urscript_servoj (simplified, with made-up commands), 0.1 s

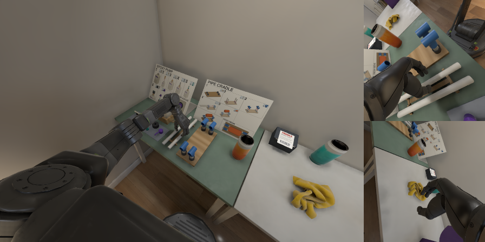R joints -49 38 55 133 75 -63 -44, 251 -442 215, 25 -22 -94, 82 56 9, 35, tips 15 22 124, 24 71 125, 7 71 125, -10 40 66, -21 39 60. L joints 50 28 -40 51 73 -90 -94, 518 268 72, 3 17 -98, 21 96 18, 32, tips 15 -23 124, 24 -70 125, 7 -71 125, -10 -40 66, -22 -39 60. Torso joints 386. Base. Head 26 46. Camera 63 34 700, 63 30 -72, 44 -90 0
right: servoj([-0.8472, 0.6708, 0.9627, 2.3283, 1.3126, -1.1000, -0.7623])
right: rq_move(163)
right: set_thumb([0.015, 0.022, 0.124])
right: set_index([0.024, 0.071, 0.125])
right: set_middle([0.007, 0.071, 0.125])
right: set_ring([-0.010, 0.040, 0.066])
right: set_little([-0.021, 0.039, 0.060])
left: servoj([0.8749, 0.4820, -0.6904, 0.8934, 1.2702, -1.5624, -1.6425])
left: rq_move(170)
left: set_thumb([0.015, -0.023, 0.124])
left: set_index([0.024, -0.070, 0.125])
left: set_middle([0.007, -0.071, 0.125])
left: set_ring([-0.010, -0.040, 0.066])
left: set_little([-0.022, -0.039, 0.060])
set_torso([0.386])
set_base([0.000, 0.000, 0.0000])
set_head([0.4501, 0.8011])

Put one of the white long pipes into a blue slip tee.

right: set_index([0.023, 0.071, 0.125])
left: servoj([0.8698, 0.4755, -0.6918, 0.8743, 1.2668, -1.5496, -1.6572])
left: rq_move(169)
left: set_thumb([0.015, -0.024, 0.124])
left: set_index([0.024, -0.070, 0.126])
left: set_ring([-0.011, -0.040, 0.066])
left: set_little([-0.021, -0.039, 0.060])
set_head([0.4487, 0.8009])
